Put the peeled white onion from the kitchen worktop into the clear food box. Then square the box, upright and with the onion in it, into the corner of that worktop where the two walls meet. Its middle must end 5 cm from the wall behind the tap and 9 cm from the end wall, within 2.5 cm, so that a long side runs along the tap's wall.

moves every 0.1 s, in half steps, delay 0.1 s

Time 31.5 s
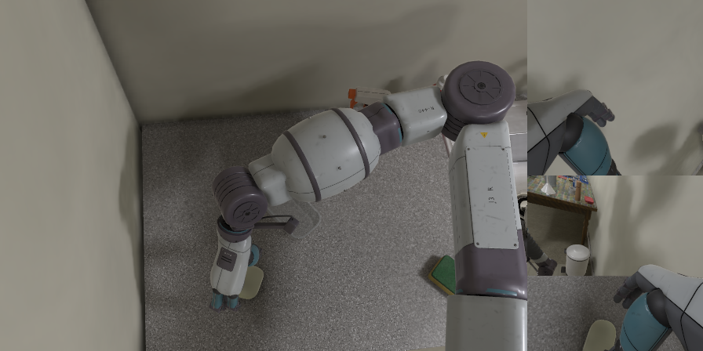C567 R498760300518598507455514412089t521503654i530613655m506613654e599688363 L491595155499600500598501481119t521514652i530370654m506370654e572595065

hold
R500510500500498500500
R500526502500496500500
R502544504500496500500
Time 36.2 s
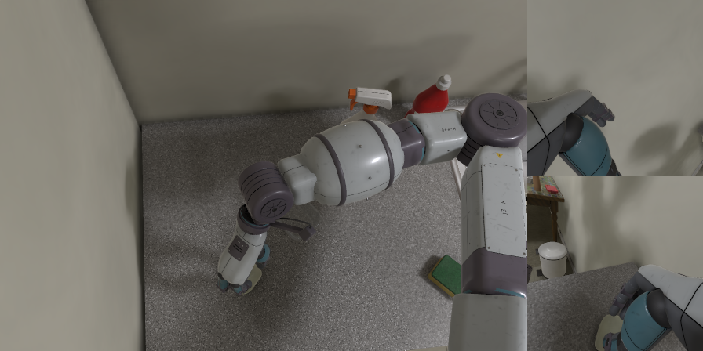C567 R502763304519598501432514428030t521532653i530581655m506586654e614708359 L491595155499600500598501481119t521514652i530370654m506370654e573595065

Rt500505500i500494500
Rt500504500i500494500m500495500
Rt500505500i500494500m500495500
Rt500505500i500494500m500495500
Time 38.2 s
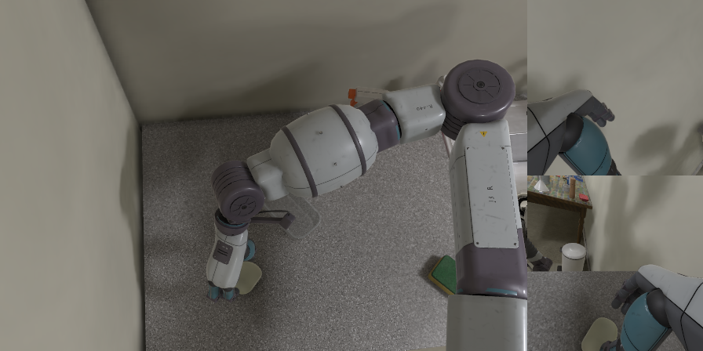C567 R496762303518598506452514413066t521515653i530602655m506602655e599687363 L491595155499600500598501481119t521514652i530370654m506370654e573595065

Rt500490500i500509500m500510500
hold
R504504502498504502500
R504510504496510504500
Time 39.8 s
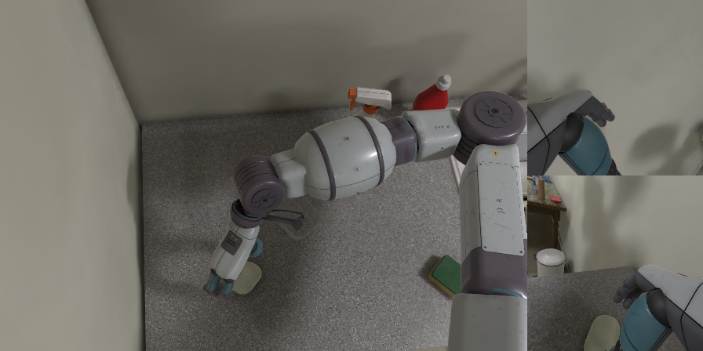C567 R497767305512599494435504424089t521503653i530612655m506613655e613707360 L491595155499600500598501481119t521514652i530370654m506370654e573595065

R508546498
R504540498
R504536498e500492502
R504530498
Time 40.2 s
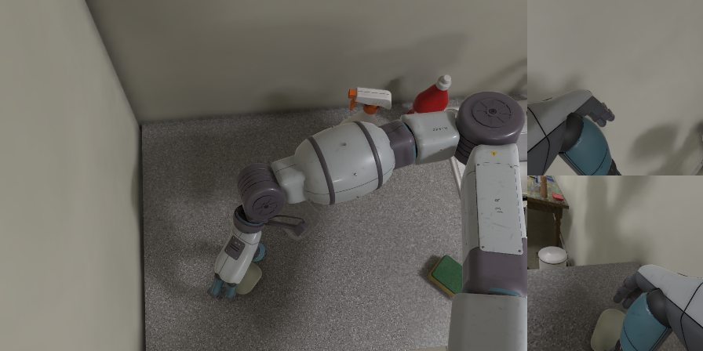C567 R498776304513599494436504423089t521503653i530612655m506613655e613707360 L491595155499600500598501481119t521514652i530370654m506370654e573595065

R502518500
hold
hold
R500500500
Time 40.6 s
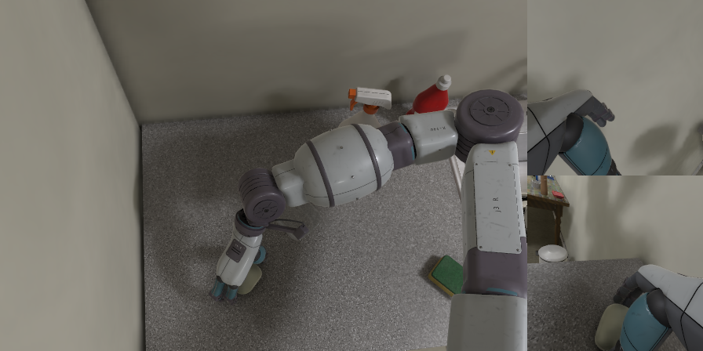C567 R499780304512599494436504423089t521503653i530612655m506613655e612706360 L491595155499600500598501481119t521514652i530370654m506370654e573595065

Rt500502500m500498500
Rt500505500i500497500m500495500
hold
Rt500505500i500497500m500495500
Rt500504500i500497500m500495500
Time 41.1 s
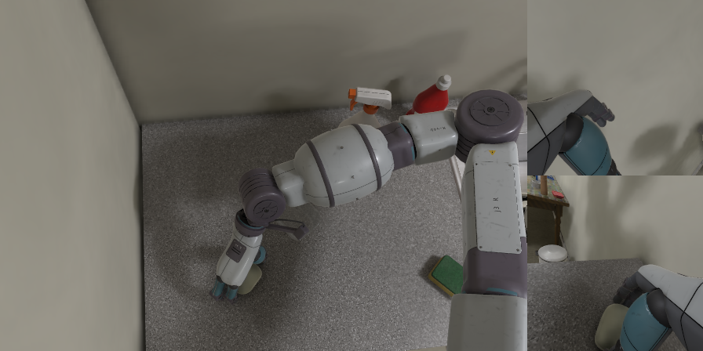C567 R499780304512599494436504423082t522507653i530610655m506608655e612706360 L491595155499600500598501481119t521514652i530370654m506370654e572595065

Rt500504500i500497500m500495500
Rt500504500i500497500m500499500
Rt500499500i500497500m500501500
Ri500497500
Ri500496500
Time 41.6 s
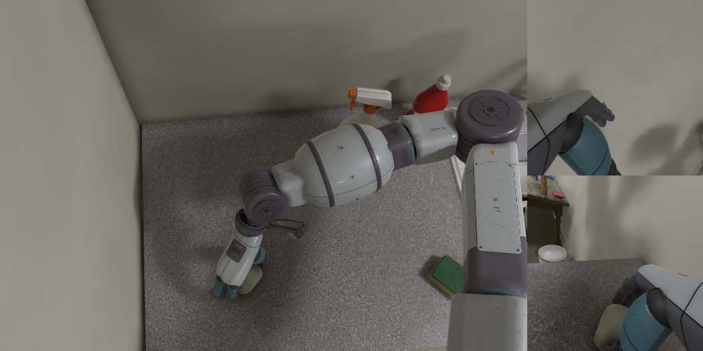C567 R499780304512599494436504423075t522509653i530603655m506606655e613706360 L491595155499600500598501481119t521514652i530370654m506370654e572595065

Ri500496500
Ri500496500
Ri500496500
Rt500504500i500499500m500498500
Rt500511500i500495500m500496500
Rt501517499i500491499m500494499
Rt501517499i500490499
Rt501517499i500488499m500493499
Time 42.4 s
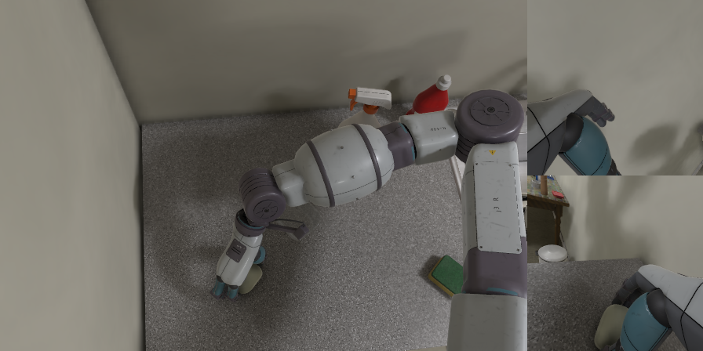C567 R499780304512599494436504423070t522512653i530600655m506604654e613706360 L491595155499600500598501481119t521514652i530370654m506370654e572595065

Rt500517499
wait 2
R500490500
R500476500500502500500
R500458500500508500500 L500500500
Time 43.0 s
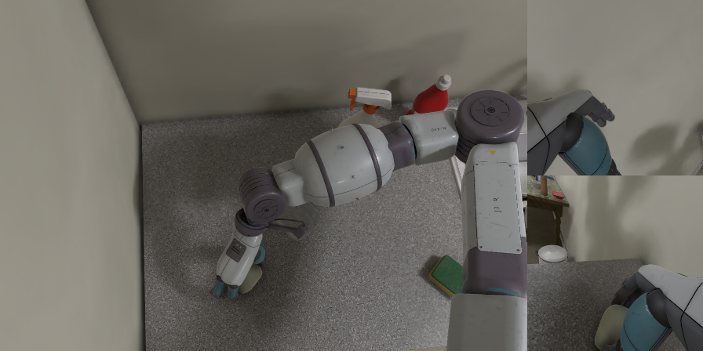C567 R499778304512599494436504424069t521512653i530599655m505604654e613707360 L490595155499600500598501481119t521514652i530370654m506370654e572595065

R500446500500518500500
R502440500500528498500t502518498i499488498m501492499
R504448504500534498500t501512498i500491498m500491499
R506454510500538498500t500510499i500492499m500492500
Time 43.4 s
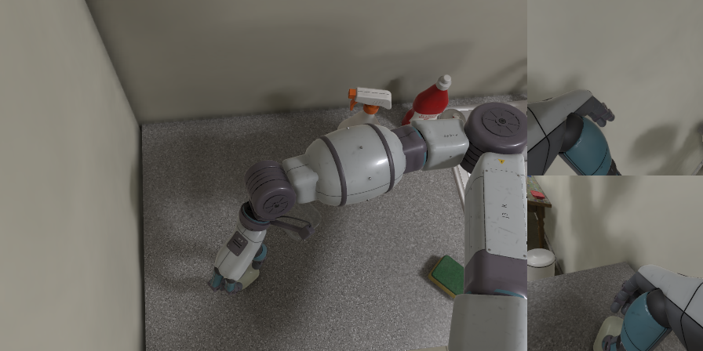C567 R499767304512599492425504434041t522530652i529587653m506596654e618712357 L491595155499600500598501481119t521514652i530370654m506370654e572595065

R508466512500532498500t499494502i500502502m500501501
R504484506t499494502i500502502m500500501
Rt499498501i500499501m500497501
Rt500504500i500495500
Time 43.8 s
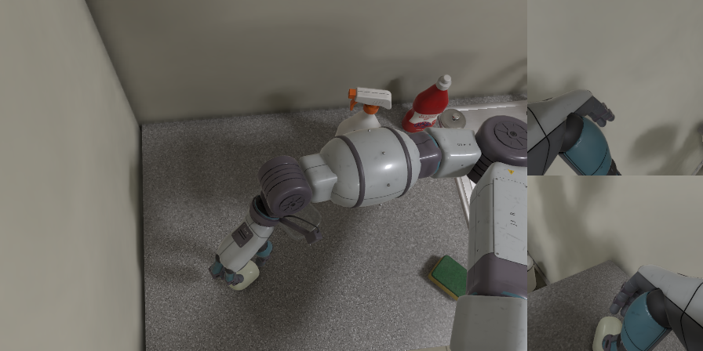C567 R500761306511599490414504449037t521530653i530584655m506591654e624719354 L491595155499600500598501481119t521514652i530370654m506370654e572595065

R500500500500500500500t500505500i500495500m500495500
Rt500504500i500495500m500495500
Rt500504500i500495500m500495500
R500500500i500495500m500495500
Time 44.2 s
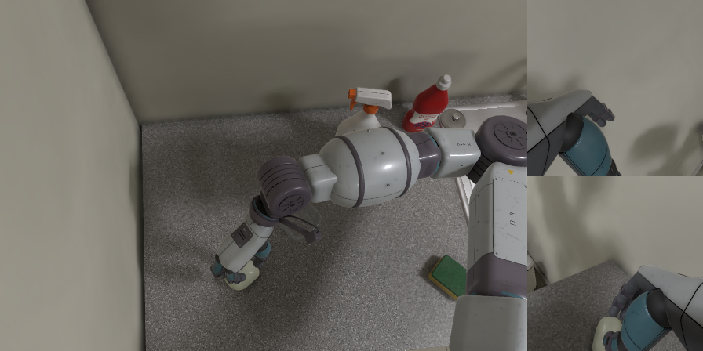C567 R500761306511599490414504449027t522535653i530579655m506585655e624719354 L490595155499600500598501481119t521514652i530370654m506370654e572595065

Rt500503500i500495500m500495500
Rt500504500i500495500m500495500
Ri500495500m500495500
Rt500504500i500494500m500495500
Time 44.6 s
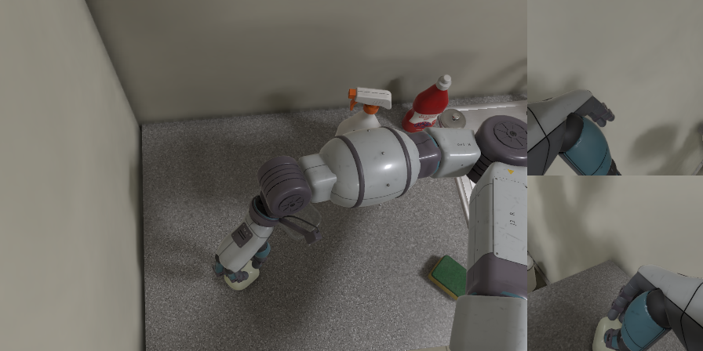C567 R500761306511599490414504449015t522539653i530572655m506578655e624719354 L490595155499600500598501481119t521514652i530370654m506370654e572595065

Rt499504500i500494500m500495500
Rt499504500i500494500m500495500
Rt500504500m500495500
Rt500504500m500494500
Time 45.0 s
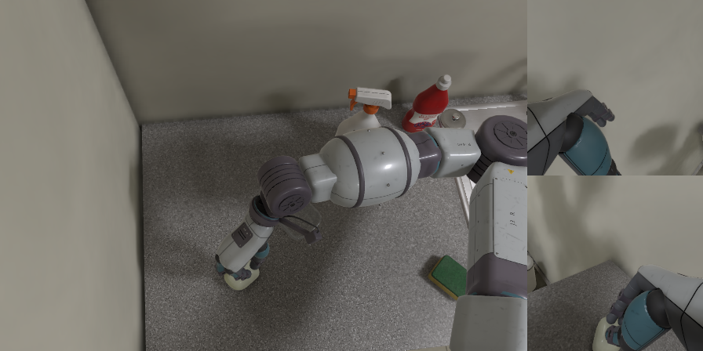C567 R500761306511599490414504449004t521544653i530565655m506572655e624719354 L491595155499600500598501481119t521514652i530370654m506370654e572595065

Rt500501500i500505500m500499500
R500502500500496500500t500496500i500514502m500505500
R498504500500492502500t500492500i500515501m500509500
R496506500500488502500t500490500i500513500m500511500
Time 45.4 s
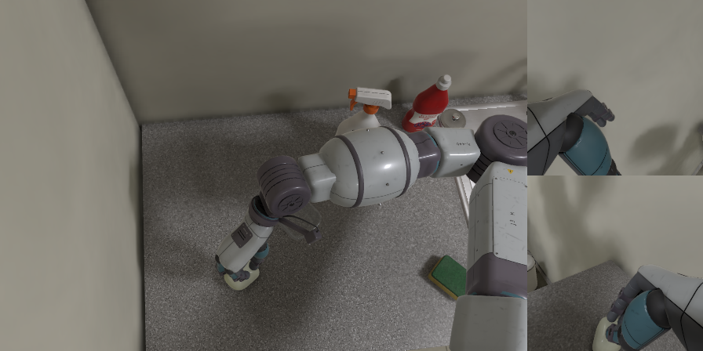C567 R500762306511599490416504446013t521542653i530576656m506574655e624718354 L491595155499600500598501481119t521514652i530370654m506370654e572595065

R494508502502484504500t500489500i500509498m500511500
R494510502502480504500t500489500i500509499m500511500
R494510502500478504500t500489500i500510500m500511500
R494510500500478504500t500488500i500511500m500511500
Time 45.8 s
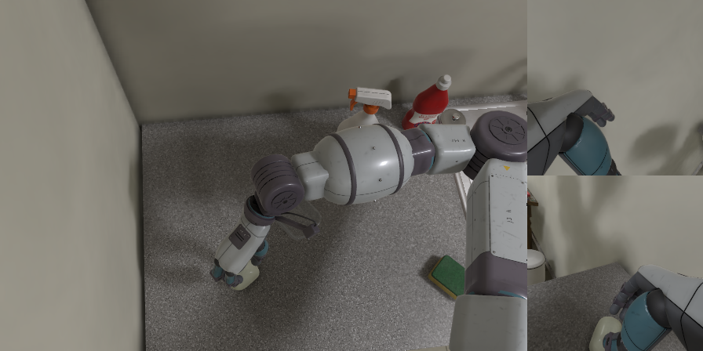C567 R499763306509599493423503437036t521530653i530586655m506587655e622717355 L491595155499600500598501481119t521514652i530370654m506370654e572595065

R494510500502478504500t500488500i500511500m500511500
R494510502502478504500t500488500i500511500m500511500
R496508502500478504500t500489500i500511500m500510500
R496510500500480504500t500489500i500511500m500510500
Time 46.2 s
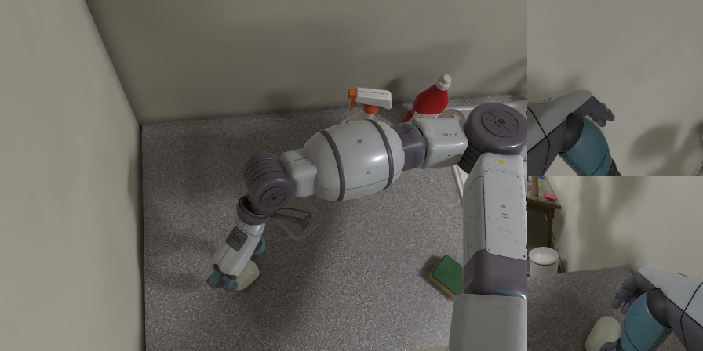C567 R498766307507600495436501423068t521514653i530603655m506603655e617712358 L490595155499600500598501481119t521514652i530370654m506370654e572595065

R496508500502484502500t500489500i500511500m500511500
R496506500500486502500
R496504502500488502500
R498504500500492502500
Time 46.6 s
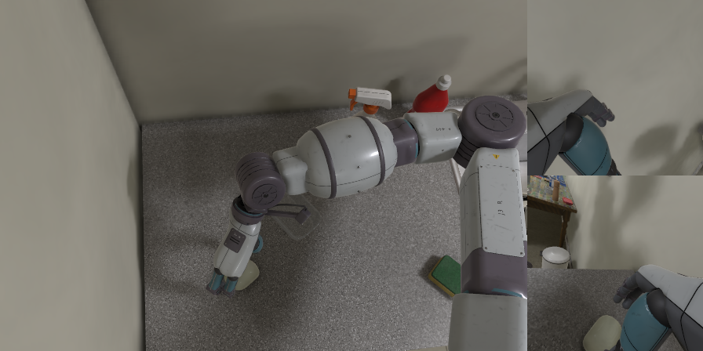C567 R497767307506600496444500417089t521504653i530613655m506613655e614709359 L491595155499600500598501481119t521514652i530370654m506370654e572595065

R500502500500494502500
R500502500
hold
hold
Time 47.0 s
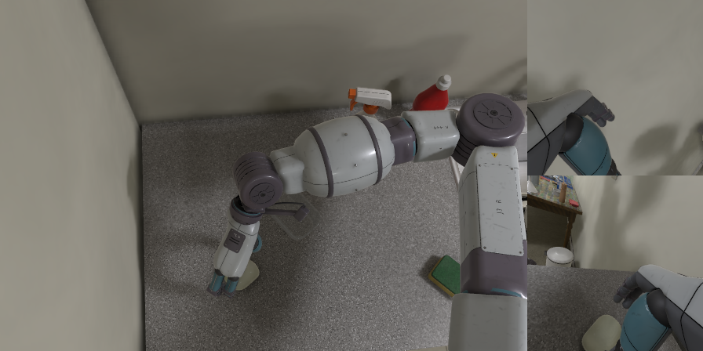C567 R496768307505600496447500415090t521503653i530613655m506613655e613708360 L491595155499600500598501481119t521514652i530370654m506370654e572595065

R500520500500502498500e500494502
R500538500500504500500e500490502
R502546500e498494500
R500542500
